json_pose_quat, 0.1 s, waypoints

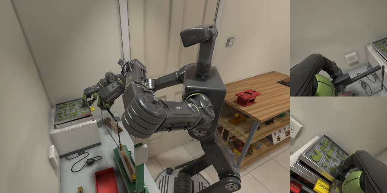R 676 11 255, 29 20 -94, 73 59 35, 0, tips 15 39 122, 23 53 125, 7 53 125, -10 40 60, -21 40 55. L 440 211 408, 26 -14 -96, -71 -70 -9, 7, tips 15 -37 123, 23 -59 125, 6 -58 125, -10 -43 56, -22 -42 51. Base. Camera 135 766 814, 19 -84 -51, -98 -21 -1
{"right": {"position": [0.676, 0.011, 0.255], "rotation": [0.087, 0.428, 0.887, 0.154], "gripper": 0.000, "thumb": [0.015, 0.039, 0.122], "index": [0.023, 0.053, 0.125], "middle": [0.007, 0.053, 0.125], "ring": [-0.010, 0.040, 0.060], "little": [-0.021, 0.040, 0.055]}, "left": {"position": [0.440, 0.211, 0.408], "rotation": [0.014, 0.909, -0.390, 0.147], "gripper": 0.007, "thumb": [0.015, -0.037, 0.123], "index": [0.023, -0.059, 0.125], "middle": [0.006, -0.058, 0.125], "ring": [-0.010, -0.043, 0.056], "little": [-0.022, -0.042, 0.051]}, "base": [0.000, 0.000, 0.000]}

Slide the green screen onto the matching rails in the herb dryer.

{"right": {"position": [0.676, 0.010, 0.267], "rotation": [0.101, 0.425, 0.880, 0.184], "thumb": [0.022, 0.081, 0.095], "index": [0.018, 0.031, 0.113], "middle": [0.004, 0.030, 0.110], "ring": [-0.010, 0.041, 0.058], "little": [-0.021, 0.040, 0.054]}, "left": {"position": [0.439, 0.211, 0.408], "rotation": [0.015, 0.912, -0.384, 0.147], "gripper": 0.000, "thumb": [0.015, -0.053, 0.117], "index": [0.023, -0.052, 0.122], "middle": [0.005, -0.050, 0.121], "ring": [-0.011, -0.042, 0.056], "little": [-0.021, -0.041, 0.051]}, "base": [-0.001, 0.000, 0.000]}
